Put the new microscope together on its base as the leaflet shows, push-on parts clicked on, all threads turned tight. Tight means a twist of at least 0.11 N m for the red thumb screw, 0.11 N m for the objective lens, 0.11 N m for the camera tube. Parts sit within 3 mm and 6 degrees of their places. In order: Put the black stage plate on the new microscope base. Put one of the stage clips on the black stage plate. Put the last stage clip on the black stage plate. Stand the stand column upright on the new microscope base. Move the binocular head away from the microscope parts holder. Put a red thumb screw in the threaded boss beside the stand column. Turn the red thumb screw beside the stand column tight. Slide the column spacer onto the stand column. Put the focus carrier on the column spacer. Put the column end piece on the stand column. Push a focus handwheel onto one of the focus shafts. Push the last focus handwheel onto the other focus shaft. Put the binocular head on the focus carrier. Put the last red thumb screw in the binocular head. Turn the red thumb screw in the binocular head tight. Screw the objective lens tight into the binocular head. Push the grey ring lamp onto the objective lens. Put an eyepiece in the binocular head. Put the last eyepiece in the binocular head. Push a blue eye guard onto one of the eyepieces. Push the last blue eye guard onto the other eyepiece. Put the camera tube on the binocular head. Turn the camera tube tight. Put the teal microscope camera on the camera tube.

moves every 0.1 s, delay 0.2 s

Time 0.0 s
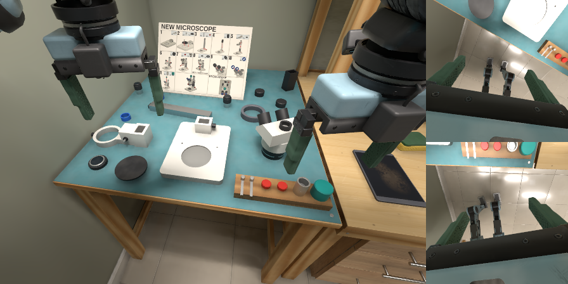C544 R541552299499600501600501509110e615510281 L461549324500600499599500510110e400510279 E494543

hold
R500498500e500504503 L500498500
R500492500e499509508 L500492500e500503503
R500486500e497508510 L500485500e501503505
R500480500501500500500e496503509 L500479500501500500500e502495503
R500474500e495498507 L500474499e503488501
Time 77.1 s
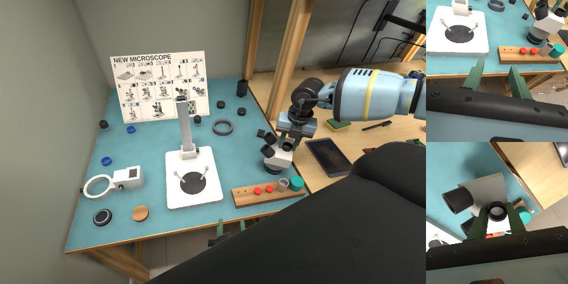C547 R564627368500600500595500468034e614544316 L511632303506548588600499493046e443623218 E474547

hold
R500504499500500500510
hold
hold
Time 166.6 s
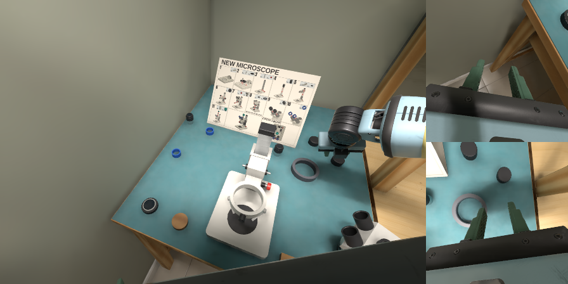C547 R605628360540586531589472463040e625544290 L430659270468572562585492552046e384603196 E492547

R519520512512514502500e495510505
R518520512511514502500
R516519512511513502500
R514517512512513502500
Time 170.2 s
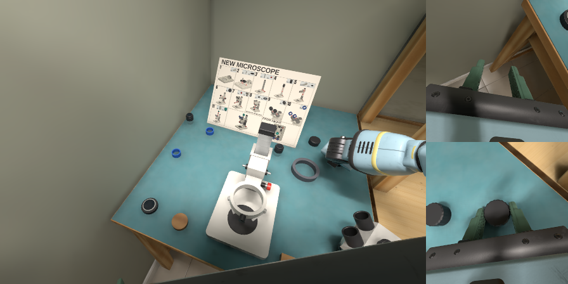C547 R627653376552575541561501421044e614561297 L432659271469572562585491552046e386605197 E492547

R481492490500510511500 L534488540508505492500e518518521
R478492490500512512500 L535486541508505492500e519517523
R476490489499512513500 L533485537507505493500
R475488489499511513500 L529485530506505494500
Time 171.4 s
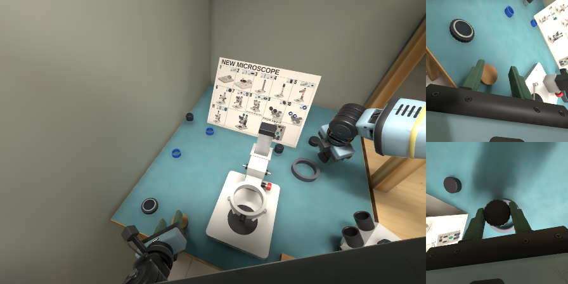C547 R597630361518596521515518403044e625547289 L473638314504553585586455524046e409620226 E492547

R482469485497505509500 L539467523508509496500e519500529
R488476489498503506500 L540464521509510497500
R493486494499501504500 L540463519509510497500
R497495498 L539463516509510498500
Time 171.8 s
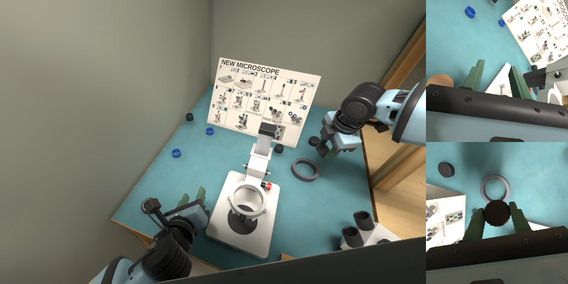C547 R588615355504599516504515401044e629543285 L490623325518541589585448507046e418620239 E492547

L540462514509511499500e517493530
L541461511509511499500e516490532
L540461508509511500500e517489529
L541461505510511500500e518488528
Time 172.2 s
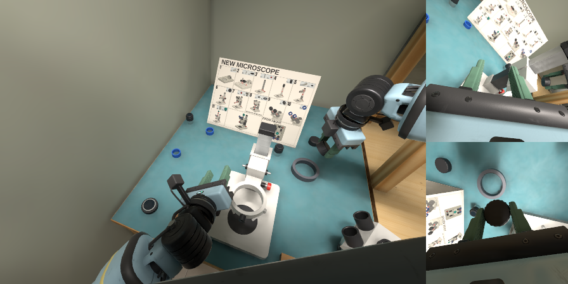C547 R587613354502599515503515401044e629543284 L510605332535527590583446484046e426617251 E492547

L542460501510511501500e518486528
L542461498510512502500e518485527
L541461495511512503500e518483526
L541465492511512504500e517482526
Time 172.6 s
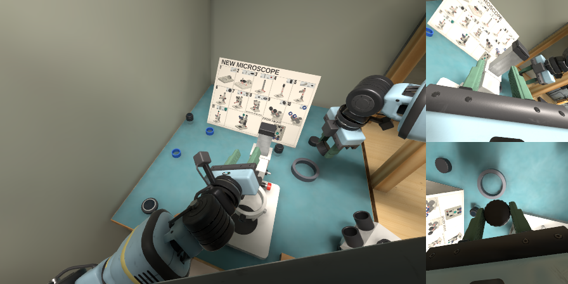C547 R587613354502599515503515401044e629543284 L526590334548516586579450465046e434611264 E492547

L537468491510511504500e516481523
L530476491508509504500e513484518
L528478490508508504500e512484517
L531478487509509506500
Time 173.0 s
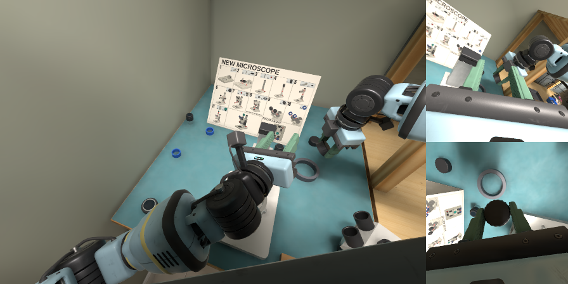C547 R587613354502599515503515401044e629543284 L543575331561506579574462445046e441604273 E492547

L534475484511510507500
L535477481512511508500
L531482483511510508500
L524487486509507506500
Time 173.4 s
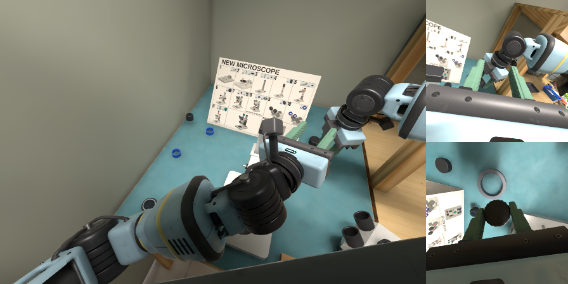C547 R587613354502599515503515401044e629543284 L557565325571501570568478430046e448595281 E492547

L514492491505504504500
L506496496502502502500
hold
hold
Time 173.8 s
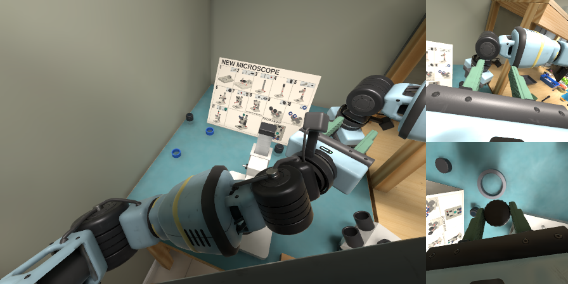C547 R587613354502599515503515401044e629543284 L565560319578499563563492423046e452589285 E492547

hold
hold
Le498495503
L500500500e494486510
L500500500e492476516
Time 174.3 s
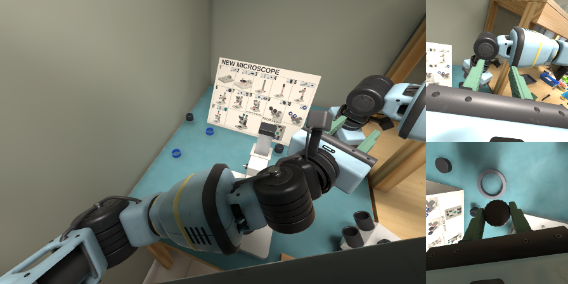C547 R587613354502599515503515401044e629543284 L566560319578499563563491422046e451589285 E492547

Le491472518
Le493469518
Le494468516
Le495467514
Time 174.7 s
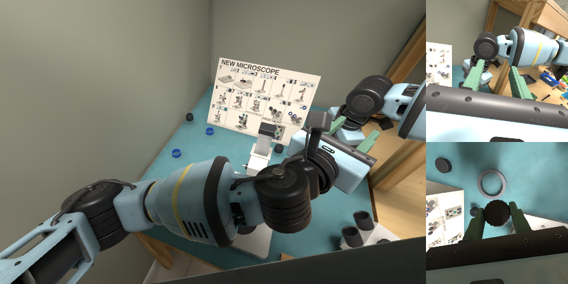C547 R587613354502599515503515401044e629543284 L565560320578499563563491423046e448577292 E492547

Le497465513
L501501500e499465511
Le500464509
Le502463507
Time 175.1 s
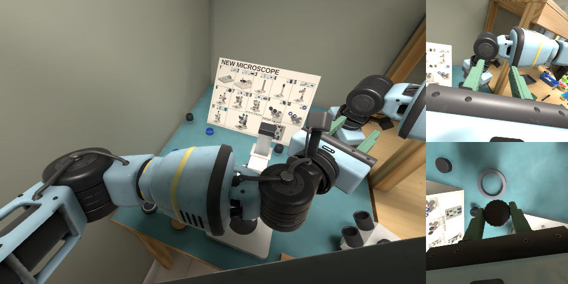C547 R587613353502599515503515401044e629543284 L566560319578499563563491423046e447563298 E492547

Le502471504
hold
hold
hold
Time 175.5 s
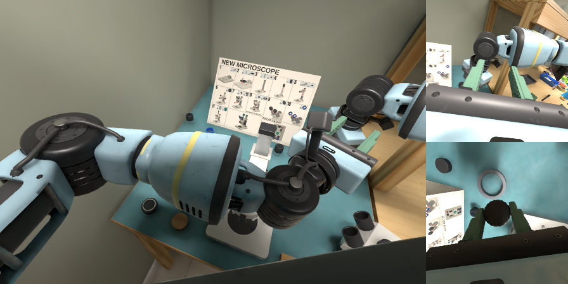C547 R587613354502599515503515401044e629543284 L566560320578499563563492423046e448551300 E492547

L500500499 B501500498
B502501493
B502501486
B503502478
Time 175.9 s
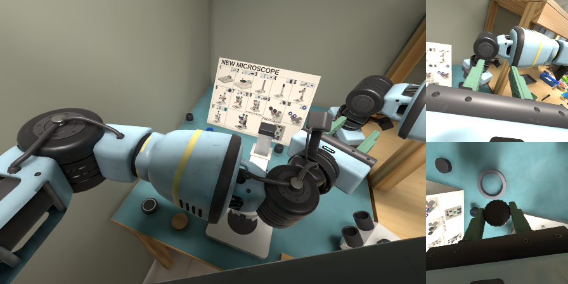C547 R587613354502599515503515401044e629543284 L566560319578499563563491423046e448551300 E492547

B505503470
B507504462
B508504456
B508505450
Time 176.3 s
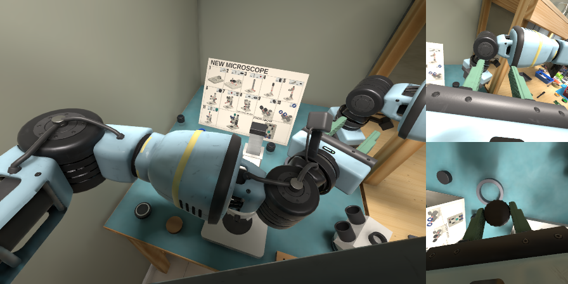C547 R587613354502599515503515401044e630543283 L566560319578499563563492423046e449551301 E492547

B509506443
B511506438
B512506433
B512506429
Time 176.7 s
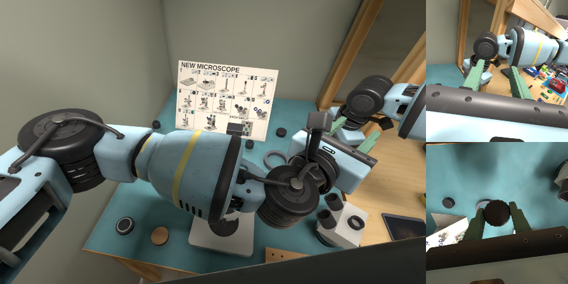C547 R587613354502599515503515401044e630543282 L566560320578499563563492423046e449552302 E492547

B513507425
B513507422
B513507420
B514507418
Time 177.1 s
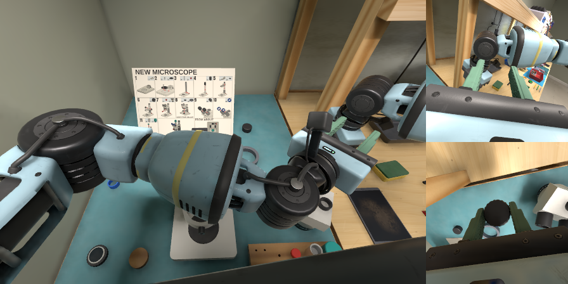C547 R587613354502599515503515401044e631543281 L566560319578499563563492423046e449551302 E492547

B515508417
B514508418
B514507418
B514507420
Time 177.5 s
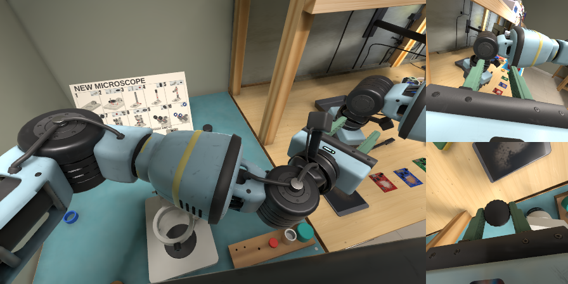C547 R587613354502599515503515401044e631543280 L566560319578499563563491423046e450551302 E492547

B514507421
B513507424
B512507427
B511506432
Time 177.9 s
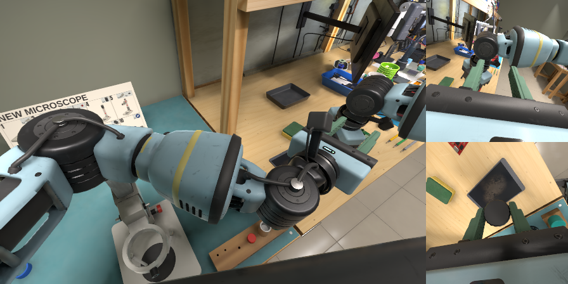C547 R587613354502599515503515401044e631543281 L566560319578499563563491423046e449551302 E492547

B511506437
B510505443
B509505448
B508505454
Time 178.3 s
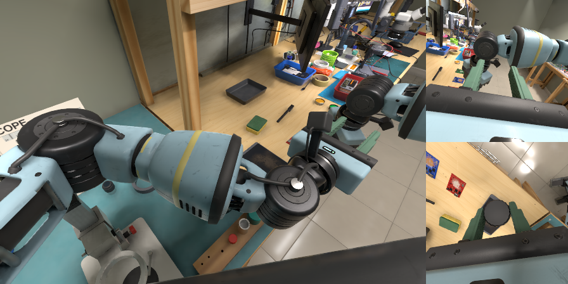C547 R587613354502599515503515401044e630543282 L566560319578499563563492423046e449552302 E492547

B506504461
B505503468
B504502476
B503501484
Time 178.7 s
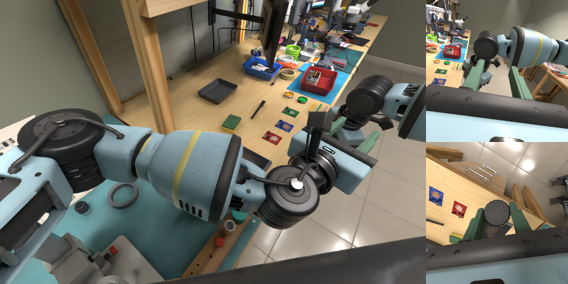C547 R587613354502599515503515401044e630543283 L566560319578499563563491423046e448551301 E492547

B502501491
hold
hold
hold
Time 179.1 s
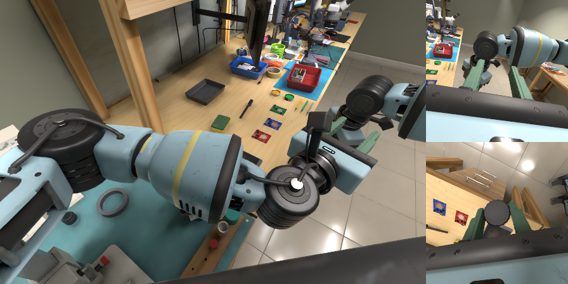C547 R587613354502599515503515401044e629543284 L566560319578499563563491423046e447551300 E492547

hold
E502500
E516500
E544500
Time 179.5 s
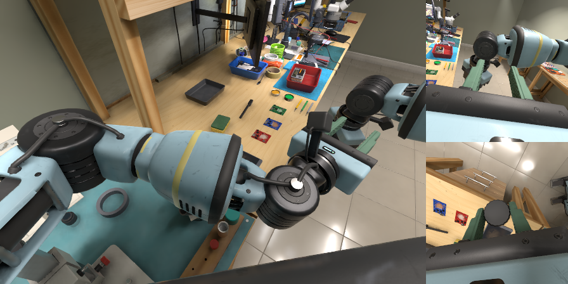C547 R587613354502599515503515401044e629543284 L566560319578499563563491422046e448551300 E492547

E578500
E606500
E619500
E615500
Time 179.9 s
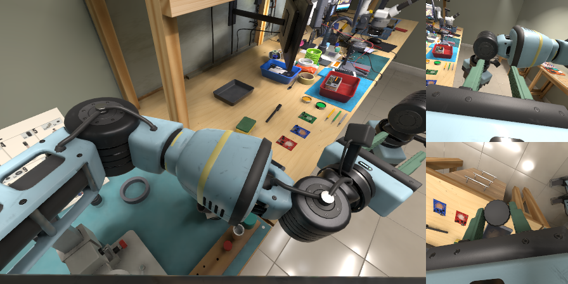C547 R616613325506599514476515404044e638543247 L586560298592499540539491409046e468551311 E507547

E594500
E560500
hold
hold
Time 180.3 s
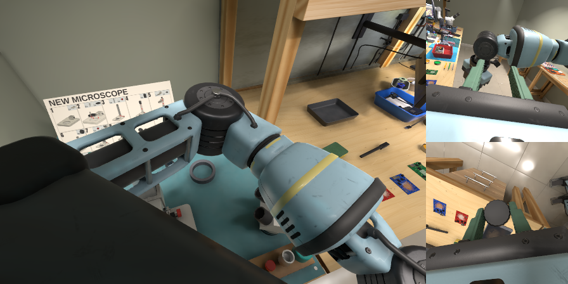C547 R644613267511599510438515423044e631543187 L606560255600499497497491400046e503551317 E532547

hold
hold
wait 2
L494504511499498502516
L487508522498496505500
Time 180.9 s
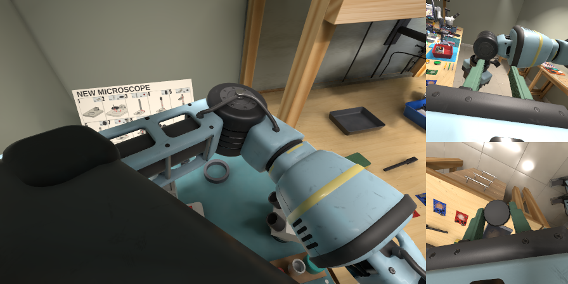C547 R645613261512599510435515425044e629543181 L607560251600499493493491401046e507551316 E534547

L481511531497495507500e482497520
L478513534497494507500e478495522
L479513532497494507500e478497520
L480511530497495506500e478497518
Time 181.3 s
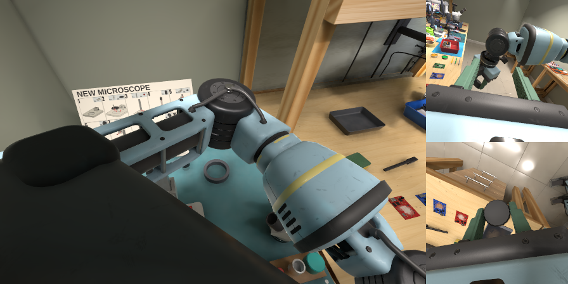C547 R645613261512599510435515425044e629543181 L600564261600507499500488401062e499551324 E534547

L477514534497496507500e473497521
L473516540498495508500e467496524
L470518543498495509500e463495523
L469518543498496508500e459494522
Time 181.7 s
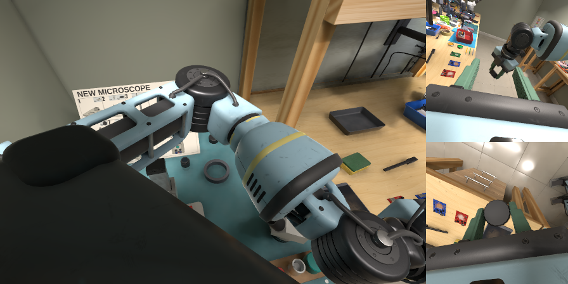C547 R645613261512599510435515425044e629543182 L590570276598517506509484402062e487550334 E534547

L468518542498497508500e457493520
L468519542498496508500e456493517
L468518543499496508500e455493514
L468518542499497507500e455493511
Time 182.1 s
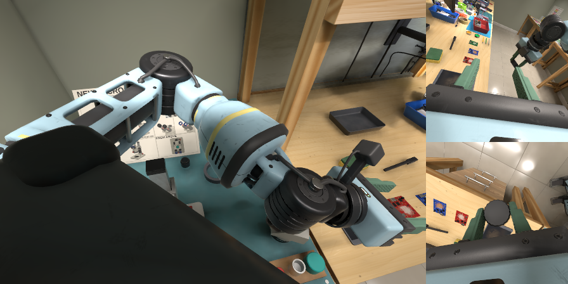C547 R645613261512599510435515425044e629543181 L576578294595530511517483403062e468547343 E534547

L467521542499496507500e455495508
L468520542499495507500e458495505
L468520542499494507500e461496502
L468523542499493507500e464498501
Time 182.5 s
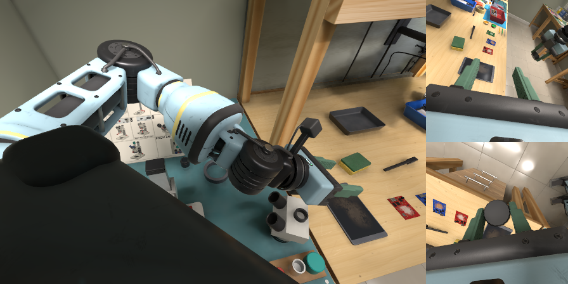C547 R646613262512599510435515425044e629543182 L561587315590541517526484405062e449544347 E534547

L469522542499491506500e467499499
L469524542498490506500e470501497
L470525542498489506500e474502497
L470527542498488506500e477504497
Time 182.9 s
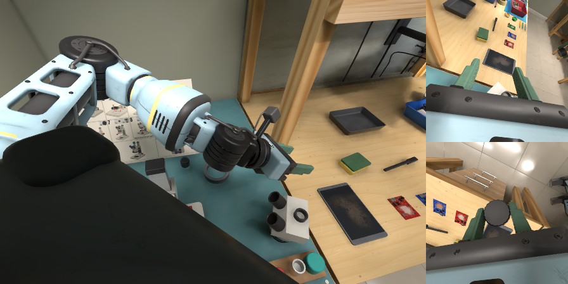C547 R645613261512599510435515425044e629543181 L548596331583549526537485408062e434544346 E534547

L470527541498487505500e480506496
L470526541498487505500
L470529541497486505500
L470530541497485505500
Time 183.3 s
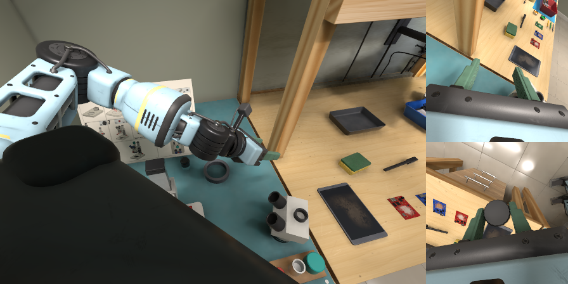C547 R646613262512599510435515425044e629543182 L535608350573556538554486417062e424547345 E534547

L470529541497484505500e494507498
L470529541497484505500e498504499
L470528540498485505500e500505500
L470528539498485505500e502506500
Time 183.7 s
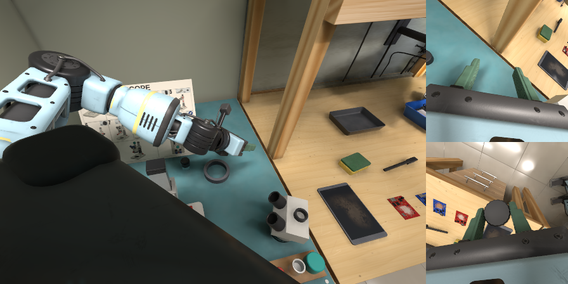C547 R645613261512599510435515425044e629543182 L522621368559563551572487432062e421550344 E534547

L470529537497485506500
L472525534498486505500
L476523529498488505500
L479519525498490504500
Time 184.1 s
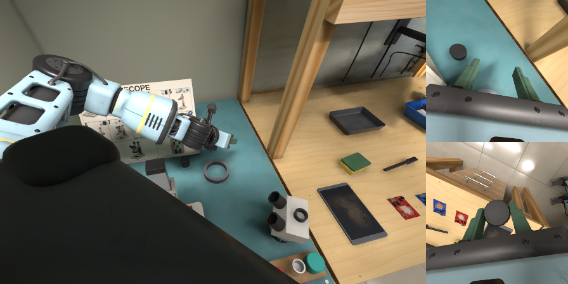C547 R645613261512599510435515425044e629543181 L507634386539570560588492453062e422553344 E534547

L478519526499490504500e508504501
L476522527499489505500e511505502
L481518523499491504500e510506501
L486514517499494503500e508506501
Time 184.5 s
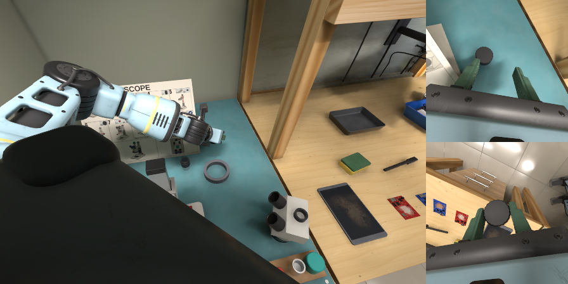C547 R645613261512599510435515425044e629543182 L497643398524573564594497467062e426556344 E534547

L491506509
L495504502500499501500
hold
L500500500
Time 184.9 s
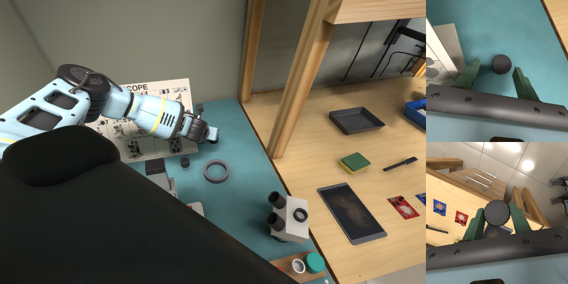C547 R645613261512599510435515425044e629543181 L493647402518574564596500472061e427557344 E534547

hold
L502500499
L507502495
L512505492500499500500
L511509498
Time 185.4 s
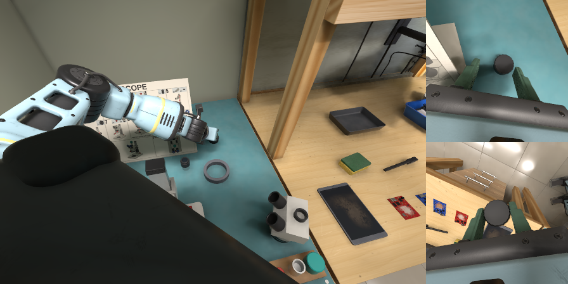C547 R645613261512599510435515425044e629543181 L494647402518574564596500473062e428557344 E534547

L508512507
L505515512
L504515513
L503513512
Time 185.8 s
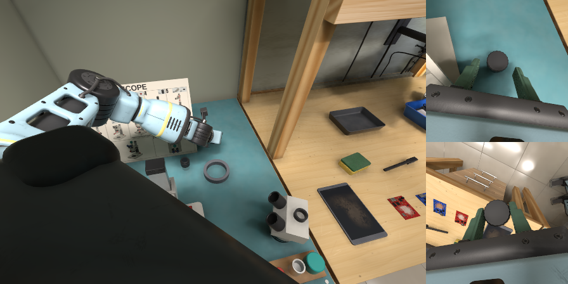C547 R645613261512599510435515425044e629543181 L498651402517574565596500474062e434562344 E534547

L503511509
L501506505
hold
hold
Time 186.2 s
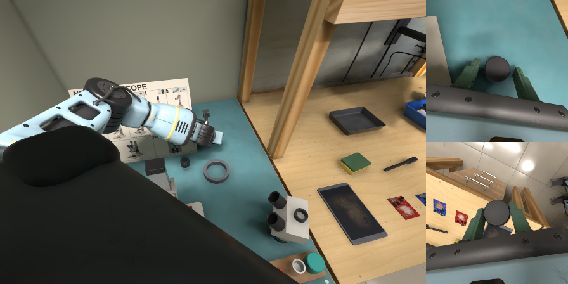C547 R645613261512599510435515425044e629543181 L499657407517574565596500474062e438565343 E534547

L500500500
L500500501500500500474
hold
L500500500
